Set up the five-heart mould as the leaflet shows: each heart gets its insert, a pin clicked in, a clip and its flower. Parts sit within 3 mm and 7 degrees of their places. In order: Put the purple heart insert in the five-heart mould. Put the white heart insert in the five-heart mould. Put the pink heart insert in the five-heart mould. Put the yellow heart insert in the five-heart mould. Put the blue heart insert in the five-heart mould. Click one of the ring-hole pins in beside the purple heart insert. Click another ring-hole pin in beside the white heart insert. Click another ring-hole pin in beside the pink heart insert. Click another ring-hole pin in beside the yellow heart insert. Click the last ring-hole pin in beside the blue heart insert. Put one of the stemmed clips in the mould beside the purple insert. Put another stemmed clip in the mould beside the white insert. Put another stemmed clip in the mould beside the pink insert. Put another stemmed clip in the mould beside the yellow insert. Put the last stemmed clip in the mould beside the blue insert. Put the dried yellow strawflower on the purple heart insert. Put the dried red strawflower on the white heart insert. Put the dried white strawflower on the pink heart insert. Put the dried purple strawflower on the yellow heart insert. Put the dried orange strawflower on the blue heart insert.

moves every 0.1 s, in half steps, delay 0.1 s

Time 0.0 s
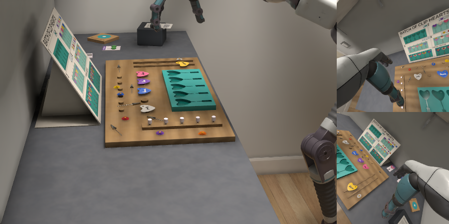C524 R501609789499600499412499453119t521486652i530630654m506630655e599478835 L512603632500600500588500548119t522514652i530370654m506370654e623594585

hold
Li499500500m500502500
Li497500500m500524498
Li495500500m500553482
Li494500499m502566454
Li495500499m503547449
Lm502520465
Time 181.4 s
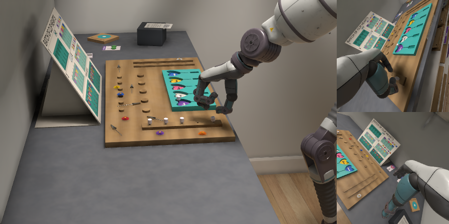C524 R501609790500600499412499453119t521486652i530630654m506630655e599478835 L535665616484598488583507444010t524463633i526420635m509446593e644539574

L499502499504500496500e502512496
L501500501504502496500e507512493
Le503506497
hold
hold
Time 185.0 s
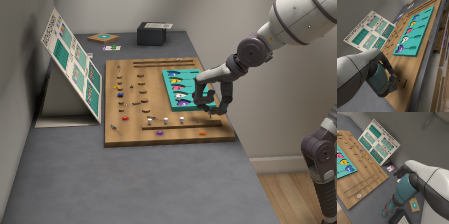C524 R501609789499600499412499453119t521486652i530630654m506630655e599478835 L531664618486599492583507445000t524457633i528431635m509446579e641544574

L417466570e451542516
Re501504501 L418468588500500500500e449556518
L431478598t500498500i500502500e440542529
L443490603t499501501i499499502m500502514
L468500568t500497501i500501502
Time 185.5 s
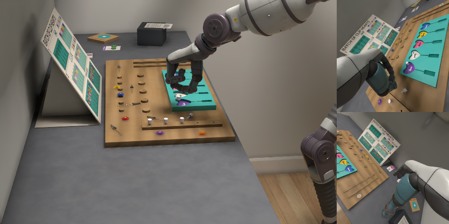C524 R501609789499600500412499453119t521486652i530630654m506630655e599478835 L510657640487599492583507445000t524453632i528435634m509444579e625554582

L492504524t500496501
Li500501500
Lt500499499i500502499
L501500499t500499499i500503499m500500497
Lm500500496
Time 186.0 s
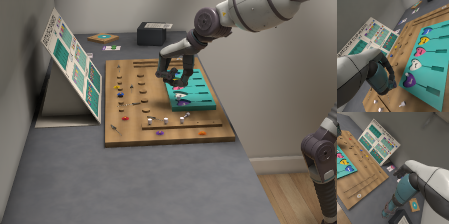C524 R501609789499600499412499453119t521486652i530630654m506630655e599478835 L508657645486599492583507445000t524451633i528434636m509446593e624554583

hold
L503506494501500499500t500500499i500500499
L509512480503498497500t500506500i499493499m500500502
L518524464506498495500t500511502i498487500m500500503
L526536448509496492500t500510500i498487500
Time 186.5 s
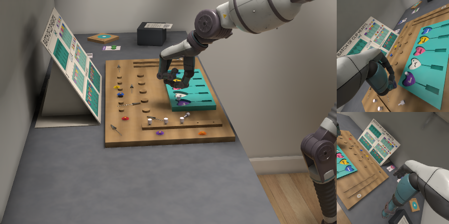C524 R501609790499600499412499453119t521486652i530630654m506630655e599478835 L509659643488599494584507446000t524455633i527431635m509446590e626557581

L527542441510496490500i499492500m500500502
L526540446510496493500e539546471
L521530458509498495500t500501500e530534480
L513518474504498496500e519522488
L507508487e509512495
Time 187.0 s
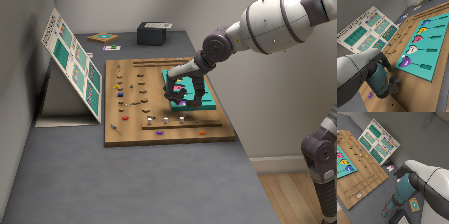C524 R501609789499600499412499453119t521486652i530630654m506630655e599478835 L516668631494600502585506448009t524463633i526421635m509446593e634566575

Le501506499
L500500500501500499500
L500502500
L499500499500500500500
hold
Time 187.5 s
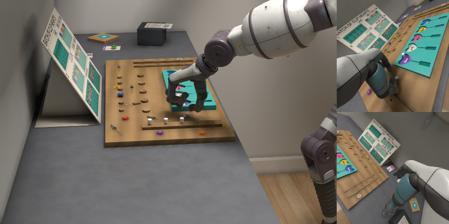C524 R501609789499600499412499453119t521486652i530630654m506630655e599478835 L517669629496600503586505449010t524463633i526420635m509446593e635568574

L501506504
L504514507
L505522506e493500504
L504524504
L503520503
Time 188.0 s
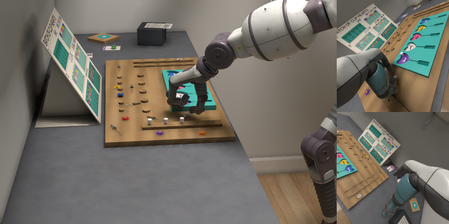C524 R501609789499600499412499453119t521486652i530630654m506630655e599478835 L517673630496600502586505449010t524463633i526420635m509446593e634569575

L503516500
L501508499
hold
hold
Lt500497500i500502500
Lt500495500i500505500
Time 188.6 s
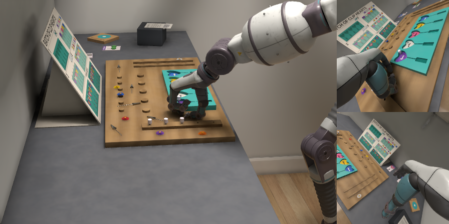C524 R501609789499600499412499453119t521486652i530630654m506630655e599478835 L518675631496600502586505449010t524463633i526420635m509446593e634570575

Lt500495500
Li500505500
Lt500498500i500505500
Lt500498500i500505500
Lt500497500i500505500
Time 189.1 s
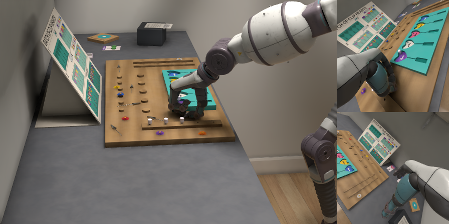C524 R501609789499600499412499453119t521486652i530630654m506630655e599478835 L518676631496600502586505449000t524458633i527428636m509446593e634570575

Lt500496500i500502500
Lt500500499i500501499
Lt501498498i501503498m500500497
Lm500501496
Lt501496498i501504498m500500496
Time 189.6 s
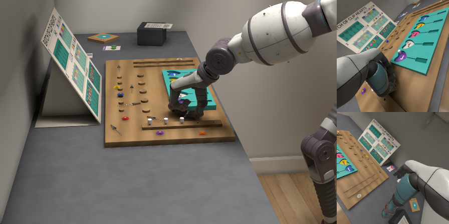C524 R501609789499600499412499453119t521486652i530630654m506630655e599478835 L518675631496600502586505449000t524456633i527430635m509446590e634570575

Lm500500496
Lm500500496
Li500504498m500500496
L499498501m500500496
L499492501
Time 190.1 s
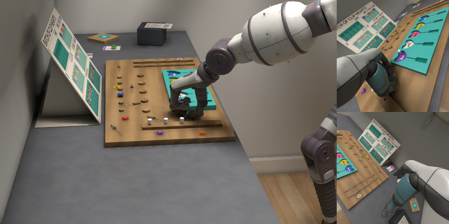C524 R501609789499600499412499453119t521486652i530630654m506630655e599478835 L518675631496600502586505449000t524456633i527430635m509446584e634570575

L497484500500502500500m500500496
L494476500499510501500
L489474503499520501500
L480474505497534503500m500498498
L474476508496548504500e480554514
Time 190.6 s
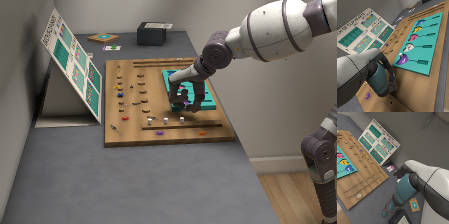C524 R501609789499600499412499453119t521486652i530630654m506630655e599478835 L515669631494600501577505436000t524456633i527430635m509446579e634575575

L467486509497558506500e464558526
L463496510497564506500e451560538
L464502512497564506500e441554548
L463502510497564506500e430538557
L463502510497564506500e422528569
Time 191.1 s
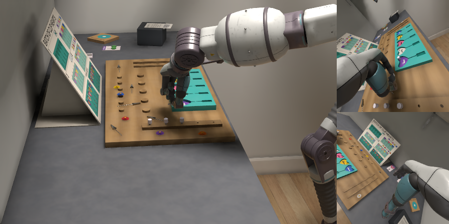C524 R501609789499600500412499453119t521486652i530630654m506630655e599478835 L507667633490599503535506406000t524456633i527430635m509444578e625587582

L464502509498562507500e420520576
L469502508500554506500
L476510506497544503500
L483516505496530501500
L487514501497516500500
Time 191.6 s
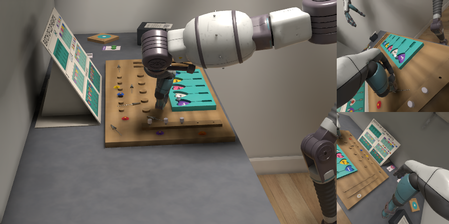C524 R501609789500600500412499453119t521486652i530630654m506630655e599478835 L498669636487599509483506402000t524456633i527430635m509444578e604594603

L496512498497506500500
L499510499
L500510500
L500514500
L500516500
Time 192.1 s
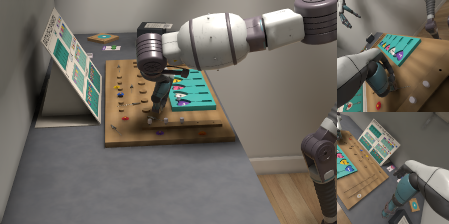C524 R501609789499600499412499453119t521486652i530630654m506630655e599478835 L498672636487599508480506402000t524456633i527430635m509444578e602595606

L500514500
L500510500
L500506500
L500504500
hold
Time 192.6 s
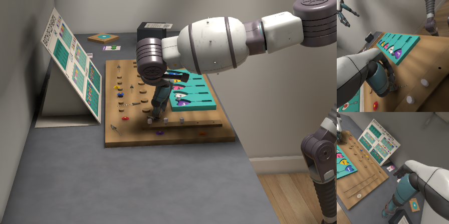C524 R501609789499600499412499453119t521486652i530630654m506630655e599478835 L498675636487599508480505402000t524456633i527430635m509444578e602597607

hold
Lt500497500
Lt500499500i500502499
Lt500500499i500499500
Lt500501500
Lt500501500i500499500
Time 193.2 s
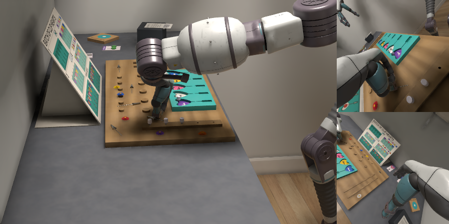C524 R501609789499600499412499453119t521486652i530630654m506630655e599478835 L498675636487599508480505402000t524457633i527430635m509444578e602597607

Lt500502500i500499500
Lt500503500i499497500m500500501
Lt500506500i499493500m500501506
Lt500507501i499491500m500502509
Lt500505501m500502509
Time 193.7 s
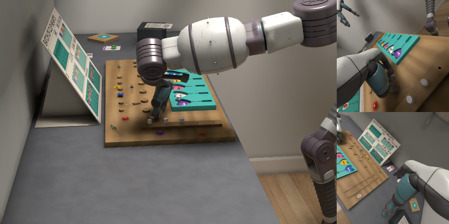C524 R501609789499600499412499453119t521486652i530630654m506630655e599478835 L498675636487599508480505402006t524461633i526424635m509445582e602597607

Lt500502500m500500507
Lm500499505
hold
hold
Lm500500501
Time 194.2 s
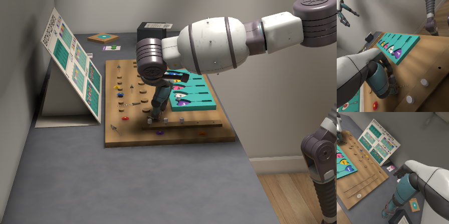C524 R501609789499600499412499453119t521486652i530630654m506630655e599478835 L498675636487599508480505402012t524465633i526419636m509445592e602597607

L500492500
L500484500
L500476500e500482492
L501474501e500480492
L500476500e502484493
L500480500
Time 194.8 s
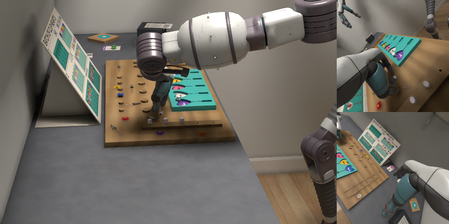C524 R501609789499600499412499453119t521486652i530630654m506630655e599478835 L498670636487599508480505402012t524465633i526419636m509446593e602594605

L500488500
hold
L500500500
hold
hold
Le501512501
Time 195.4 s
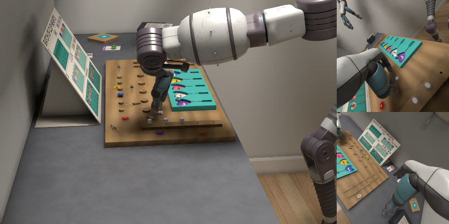C524 R501609789499600499412499453119t521486652i530630654m506630655e599478835 L498668636487599508480505402012t524465633i526419636m509446593e603592604

Le503528503
L500500500e505536506
Le505538506
Le505536509
Le503538511
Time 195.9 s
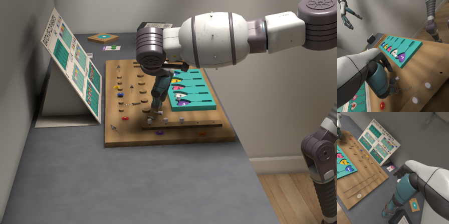C524 R501609789499600499412499453119t521486652i530630654m506630655e599478835 L498667636487599508480506402012t524465633i526419636m509446593e604599605

Le502536514
Le501536516
Le501534516
Le501534518
Le501532518
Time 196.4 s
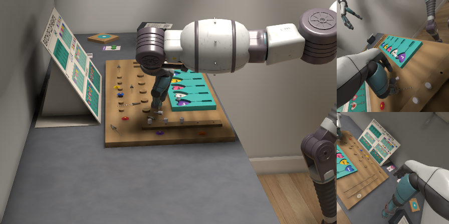C524 R501609789499600499412499453119t521486652i530630654m506630655e599478835 L498667636487599508480506402012t524465633i526419636m509446593e605611610

L499500501499492499500
L499502501499480496500
L499498501499464493500
L500498503500450489500
L500500503502440487500
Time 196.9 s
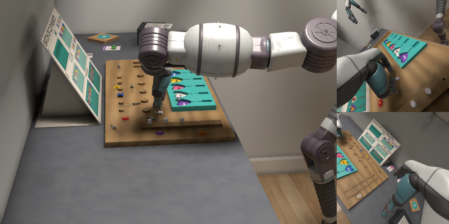C524 R501609789499600499412499453119t521486652i530630654m506630655e599478835 L497667636490599506496505400012t524465633i526419636m509446593e607615609

L499500501505434487500
L500500500507430487500
L500500500507430487500
L501502501509430489500
L501502501512430492500e552522468
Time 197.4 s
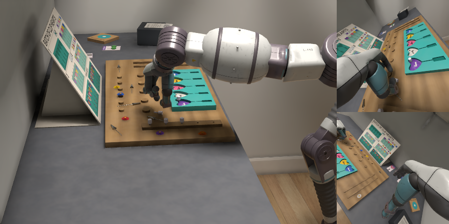C524 R501609789499600499412499453119t521486652i530630654m506630655e599478835 L498667636500600506555505417012t524465633i526419636m509446593e619623601

L501502501513430493500
L501500501513430493500
L503502500514430495500
L503502500514430498500
L504502502514430500500
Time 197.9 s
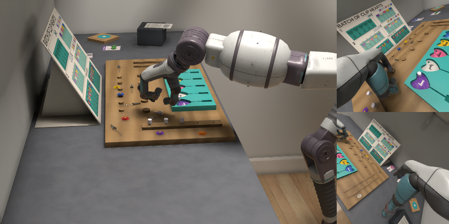C524 R501609789500600499412499453119t521486652i530630654m506630655e599478835 L498667636500598518595505469012t524465633i526419636m509446593e632628594

L504502502516430502500
L504502502514430503500
L506502503513430505500
L505504506513430507500
L505504506513430507500e507554545
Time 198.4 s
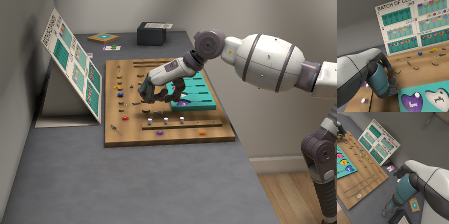C524 R501609789499600499412499453119t521486652i530630654m506630655e599478835 L498667637481594528591506541012t524465633i526419636m509446593e642643599

L505504506510430507500e497552552
L504502507507430510500e488552563
L504504510505428511500e482552574
L504504510504430513500e474544580
L504508510503438511500e471534574
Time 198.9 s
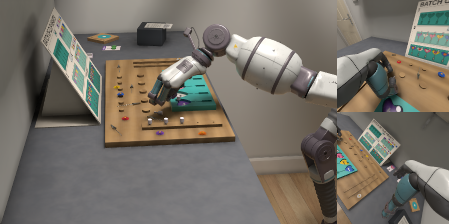C524 R501609789499600499412499453119t521486652i530630654m506630655e599478835 L498667638456588516546506589012t524465633i526419636m509446593e639656616

L503510509500448508500e469514551
L500510506500464506500e474502530
L498510504500478503500
hold
hold
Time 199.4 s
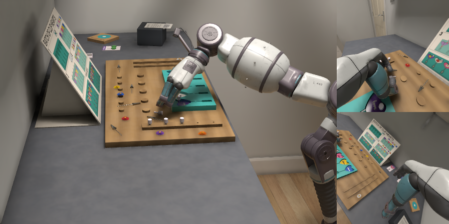C524 R501609789499600499412499453119t521486652i530630654m506630655e599478835 L498669638447585501511506599012t524465633i526419636m509446593e634659625

L501500501
hold
L501502499
L499510490500498500500
L500520483
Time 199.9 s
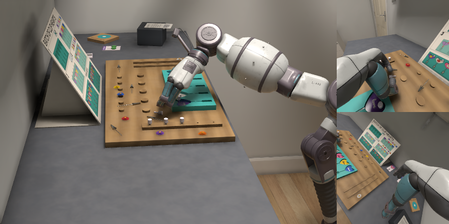C524 R501609789499600499412499453119t521486652i530630654m506630655e599478835 L499669638447585500511507599012t524465633i526419636m509446593e634659625

L500526483
L500526486
L500520492
L500514497
hold
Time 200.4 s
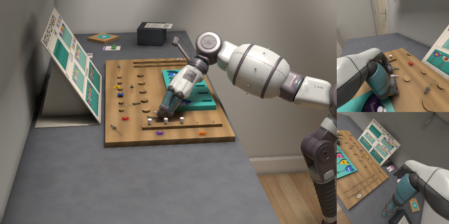C524 R501609789499600499412499453119t521486652i530630654m506630655e599478835 L499675635447585500510507599012t524465633i526419636m509446593e636660625

L500504500
Lt500500501
hold
Lt500499501i500502500
L500504500497498500500t500496501i501505500
Lt500496500i501505500
Li500505500
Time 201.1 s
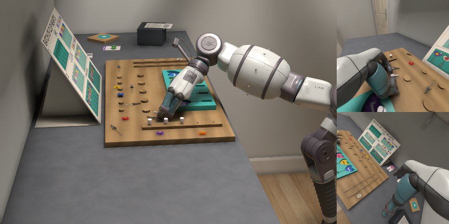C524 R501609790499600499412499453119t521486652i530630654m506630655e599478835 L499676635447585499510507599008t525463633i526422636m509446593e636661625

Li500505500
L499502499t499498500i500505500
Lt499497500i501505500
Lt499496500i501505500
Lt499495500i501505500
